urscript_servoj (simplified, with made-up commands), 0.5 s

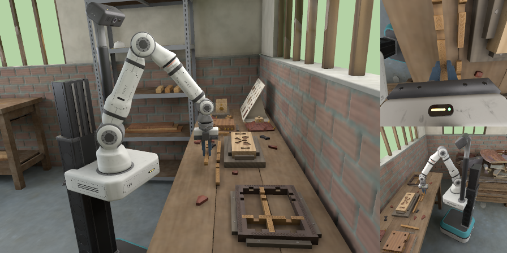R joints -38 20 124 0 36 -75, 391 260 69, 0 0 -100, 92 39 0, 15. Torso joints 438. Base. Camera 934 -837 554, -48 83 -28, 87 48 -5
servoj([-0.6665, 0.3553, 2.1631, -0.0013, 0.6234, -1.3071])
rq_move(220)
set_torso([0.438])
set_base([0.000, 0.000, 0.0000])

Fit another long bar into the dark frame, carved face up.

servoj([-0.4072, 0.3755, 2.0469, -0.0007, 0.7205, -1.5573])
rq_move(255)
set_base([0.000, 0.000, 0.0005])
